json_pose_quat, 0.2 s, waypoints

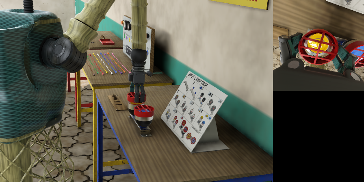R 474 -306 132, -1 1 -100, -66 -75 0, 98. Base. Camera -992 -1334 751, 78 55 -31, 58 -81 3
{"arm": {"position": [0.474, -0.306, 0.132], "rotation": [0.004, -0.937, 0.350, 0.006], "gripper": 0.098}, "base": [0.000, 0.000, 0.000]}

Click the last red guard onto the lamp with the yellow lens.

{"arm": {"position": [0.473, -0.305, 0.118], "gripper": 0.089}}
